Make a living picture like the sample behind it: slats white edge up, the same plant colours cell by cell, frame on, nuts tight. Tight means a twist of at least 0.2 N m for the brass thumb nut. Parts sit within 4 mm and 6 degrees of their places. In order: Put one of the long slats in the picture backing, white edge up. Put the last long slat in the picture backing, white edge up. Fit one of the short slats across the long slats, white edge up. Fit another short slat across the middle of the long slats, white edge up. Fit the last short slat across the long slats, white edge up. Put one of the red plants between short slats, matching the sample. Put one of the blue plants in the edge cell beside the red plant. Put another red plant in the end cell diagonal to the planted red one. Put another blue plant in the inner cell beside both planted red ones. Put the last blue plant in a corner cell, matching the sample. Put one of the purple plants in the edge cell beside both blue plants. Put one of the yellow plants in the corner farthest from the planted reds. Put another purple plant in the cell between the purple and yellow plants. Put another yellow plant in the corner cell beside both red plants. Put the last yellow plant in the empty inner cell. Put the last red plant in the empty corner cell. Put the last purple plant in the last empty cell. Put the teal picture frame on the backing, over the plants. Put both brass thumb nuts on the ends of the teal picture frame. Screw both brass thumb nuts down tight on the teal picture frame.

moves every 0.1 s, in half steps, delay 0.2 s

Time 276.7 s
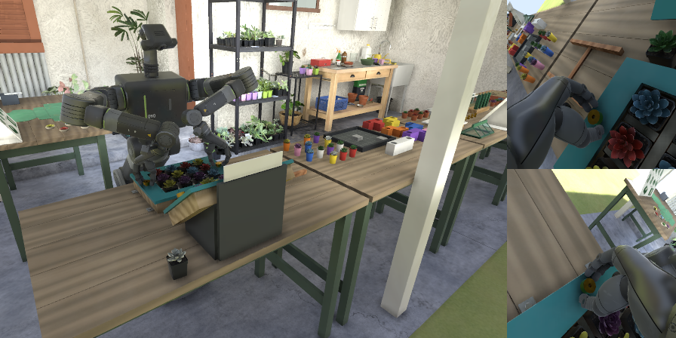C525 R400636521500600500408500539030t515525624i523570626m506569625r490541566l479539560e351568515 L462636568500600500402500482030t515476624i524431625m507431625r490460566l479461560e488556613

Rt500501500i500498500
Rt500505500i500494500m500495500 Lt500495500i500505500m500505500
Ri500494500 L498498501
Rt500505500i500493500m500495500 Li500505500m500505500
Rt501500500i500493500m500495500 Lt500501500i500505500m500505500
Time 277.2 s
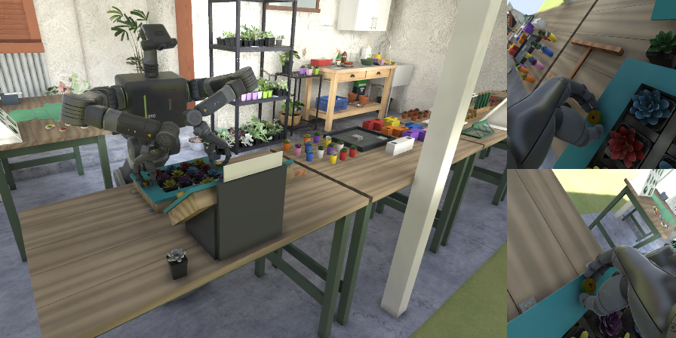C525 R400636520500600500408500539024t515527625i523566626m506567625r490541566l479539560e351568515 L462636568500600500402500482026t515474624i524433625m507433625r490460566l479461560e488556613

Ri500495500m500499500 Li500505500m500505500
Rt501507498i500496498m500497498l500500499 Li500505500m499500500
Rt501515496i499495497m500495497r500500497l500500497 Lt501493499i499502499m500502499
R501498502498506501500t501517495i499493497m500494497l501500497 L498500501500508500500t501486497i499504498m500505498r500500497l501499498
R500498503498544501500t501512497i499494498m500495498r500500497e489500499 L498500501499544498500i499505498m500505498
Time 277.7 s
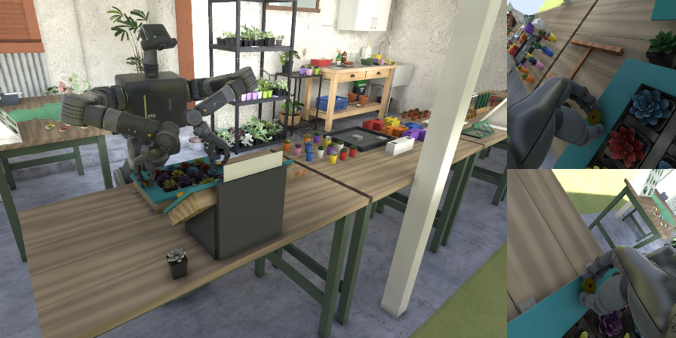C525 R400636520500600500408500539020t515528625i524562626m506564625r490541566l479539560e351568515 L462636568500600500402500482021t515474624i524438626m506438626r490460566l479461560e488556613

R500496503500586500500r500500497l501501497 L501498502499584498500r500500497l501500497
R500496503502610499500t501512497m500494498 L501498502500608500500t501487497i499507498m499506498r500500497l500500498e538478567
R500498503502614499500i498493498r500500497l500500498e435510493 L501498502500614500500r500500497l500500498
R500496503500618500500t501514496r500500497l500500498 L500498503500616500500t501485496i499507498m500506498r500500497l500500498
